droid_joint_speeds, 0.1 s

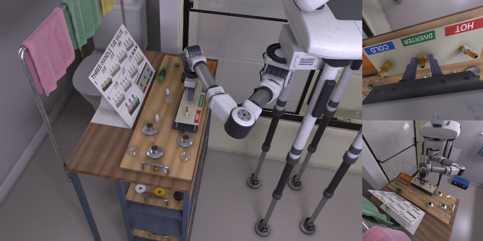R joints -62 91 77 131 80 99 122, 594 -21 93, 0 -1 -100, 21 98 -1, 31. Torso joints 596. Camera 663 1103 1096, -2 -69 -72, -100 1 2

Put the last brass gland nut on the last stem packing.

[-0.03, 0.24, -0.06, -0.04, -0.22, -0.11, 0.04, 0.72, 0.006]
